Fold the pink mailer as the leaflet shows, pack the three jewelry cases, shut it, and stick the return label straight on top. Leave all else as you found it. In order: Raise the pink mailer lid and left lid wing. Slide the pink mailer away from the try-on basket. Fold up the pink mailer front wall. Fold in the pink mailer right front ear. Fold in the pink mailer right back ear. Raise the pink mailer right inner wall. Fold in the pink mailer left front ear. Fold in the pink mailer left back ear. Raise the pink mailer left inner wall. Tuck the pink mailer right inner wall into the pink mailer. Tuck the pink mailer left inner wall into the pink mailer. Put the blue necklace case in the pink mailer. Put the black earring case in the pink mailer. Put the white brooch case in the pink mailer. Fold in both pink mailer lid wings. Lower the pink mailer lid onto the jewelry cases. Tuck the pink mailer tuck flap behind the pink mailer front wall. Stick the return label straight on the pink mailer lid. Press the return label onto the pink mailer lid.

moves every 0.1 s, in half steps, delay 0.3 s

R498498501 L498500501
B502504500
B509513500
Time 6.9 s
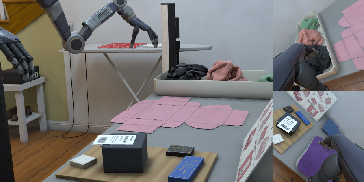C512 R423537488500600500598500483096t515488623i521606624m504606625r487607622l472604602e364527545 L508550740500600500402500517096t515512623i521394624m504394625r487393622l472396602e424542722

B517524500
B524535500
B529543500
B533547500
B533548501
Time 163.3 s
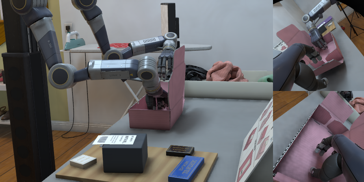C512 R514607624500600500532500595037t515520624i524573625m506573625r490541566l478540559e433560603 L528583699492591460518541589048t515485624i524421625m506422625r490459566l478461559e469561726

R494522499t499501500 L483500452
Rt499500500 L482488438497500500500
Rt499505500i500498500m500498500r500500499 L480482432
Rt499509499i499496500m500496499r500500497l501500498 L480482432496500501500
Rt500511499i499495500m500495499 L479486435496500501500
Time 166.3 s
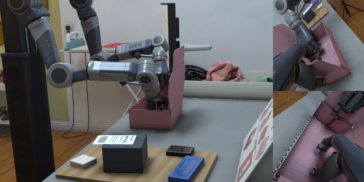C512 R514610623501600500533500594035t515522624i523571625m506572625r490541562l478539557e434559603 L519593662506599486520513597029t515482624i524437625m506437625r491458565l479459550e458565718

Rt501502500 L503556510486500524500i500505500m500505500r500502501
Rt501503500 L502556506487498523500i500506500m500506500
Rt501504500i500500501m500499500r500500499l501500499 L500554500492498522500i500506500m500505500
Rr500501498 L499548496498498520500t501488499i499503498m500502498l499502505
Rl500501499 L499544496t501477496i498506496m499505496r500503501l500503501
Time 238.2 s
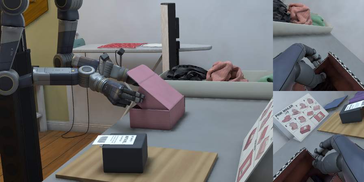C512 R501584612591542509510499401001t515539625i525556625m508554625r490543556l478542551e376565621 L519585664564542436430500429022t516471625i524434626m506435625r490459564l478460558e412565731

Rt502515495i498495499 L473454547505512503500l501501501
L516458553508518507500
L542462544511524507500i500499500
L551466516514530505500
L553472486514534502500
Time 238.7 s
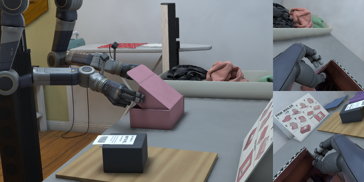C512 R501585612590542510511499401001t516539625i525556625m508554625r490543556l478542551e376565621 L512578670560545434426500432021t516471625i524436626m506435625r490460566l479460559e402563736

L550480461514536502500
L545486447514536502500
L537492443516536500500
R498504501501498502500 L527498443514536499500
L517506444512536499500
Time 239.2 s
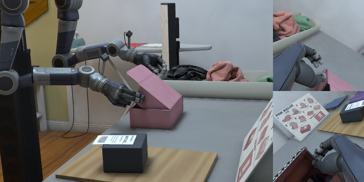C512 R501585613590542510511499401000t516539625i524556626m508554625r490543556l478542551e376565621 L524571671539555426411503455021t516471625i524435626m506435625r490460566l479461560e412566730

L508516443512536499500
L503522442513536497500
L500522442512534496500
L500522442510534497500
L499518453509528498500
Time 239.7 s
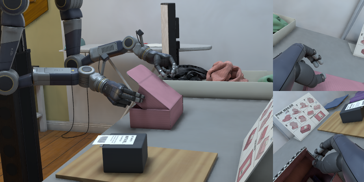C512 R501585612590542510511499401001t516539625i524556626m508554625r490543556l478542551e375565621 L531573654511565425401507492021t516471625i524435626m506435625r490460566l479461560e431566717

L498510478504514499500
L499502496
L498498501
hold
L497502502t499495500i500506500m500505500
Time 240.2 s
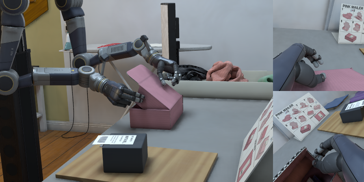C512 R501585612590542510511499401000t516539625i524555626m508554625r490543556l478542551e375565621 L530578643495571429402509516021t516471625i524435626m506435625r490460566l479461560e438565713

L492508506
L489510509t500495500i500506500m500505500
L489512509500498500500t500498500i500502500m500501500
L488514507t501494498i500504499m500502499r500500499l500500499
L486512508500498500500t500498500i500502500m500501500r500500501l500500499
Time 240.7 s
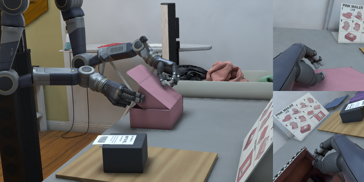C512 R501585612590542510511499401000t516539625i524556626m508554625r490543556l478542551e375565621 L529579643495570429402509515012t515467625i524440626m506440625r490460566l479461560e437565714

L488512507500498500500t499496499i499503499m500503499r500500499
R501502502 Lt498494498i499504498m500504498r500500497l500500498
L497506502t498493497i499505498m500505498l501500497
Lt498496498r500500497
Lt498500500i500502499m500500501r500500497l501499497
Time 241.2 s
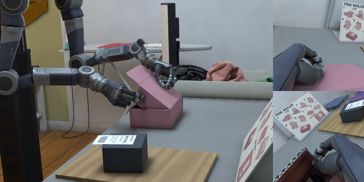C512 R501585613590542510511499401000t516539625i524555626m508554625r490543556l478542551e376565621 L527581645497570429401509513000t518458622i523445624m506444624r490460565l479461558e433566716

Rt500508497i500498499m499494497 Lt498503501i500501500m500498501r500500497
Rt500501500i500499500m500499500 Lt498508503i501498501m500497502r500500504l500500504
Rt500499500i500501500m500501500 Lt497510504r500499504
Rt500498500i500503500m500503500 Lt497511503r500499504
Rt500497500i500504500m500504500 Lt497511503i500499500
Rt500493500i500507500m500507500r500499502l500499501 Lt497510503
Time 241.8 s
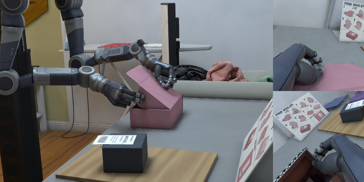C512 R501585613590542510511500401002t516538625i524556626m508554625r490543556l478542551e376565621 L527582645497570429401509513000t517457622i524444625m506444625r490460563l479461557e433566716

Rt500492499i500509500m500508500r500498504l500498504 Lt497509502
Rt499494499i500505500m499506500r500499503l501498506 Lt497507501
Ri500501500r500499506l500500504 Lt497505501
Rl500500502
Rr500500504l500500502
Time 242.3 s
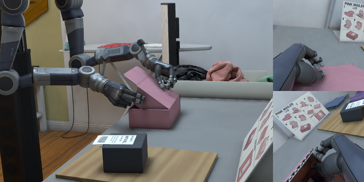C512 R501585613590542511512500401018t516530625i524565626m508563625r490541559l478540553e376565621 L527582645497570429401509513006t516465625i524443625m506443625r491459566l479461560e433566716

Rr500500502 Lt497504500
Rr500500502
Rl501500501
R481490505 Lt496504500
R447472514497498502500l500500501 Lt496503501
R430464511492492506500
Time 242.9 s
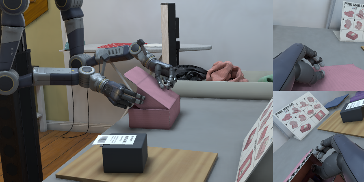C512 R501585613590542511512500401021t515529624i524565625m507564625r490541565l478540558e376565621 L527582645497570429401509513006t515465625i524443625m506443625r491459566l479461560e433566716

R439466497484486512500l500499501
R456472486478480514500 Lt497503500
R470478481477478516500 Lt497503500
R475482481475480517500
R476484486474480515500
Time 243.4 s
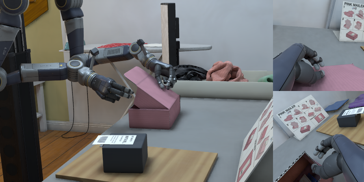C512 R488578613586549513519493402021t515529624i524565625m507564625r490541565l478539559e361561617 L527581645497570429401509513005t515464625i524443625m506443625r491459566l479461560e433566716

R478486492475478514500 L494506502
R480486498475478514500 L487516505
R481488505474480513500 L482524506
R483490514473480511500 L484524505
R486492521472480509500 L487522503
